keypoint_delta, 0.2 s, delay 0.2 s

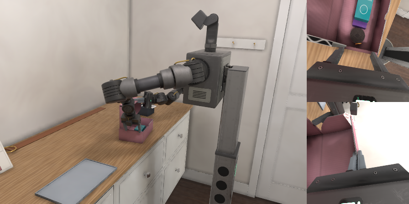R -101 476 1637, -86 -5 -52, 7 -100 -2, 2. L -103 617 1465, 11 90 42, 97 0 -25, 80. Base. Camera 708, 1 28 96, 100 -4 0

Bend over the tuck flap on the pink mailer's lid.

R497517497496494504505471502 L501507501503500497495499501
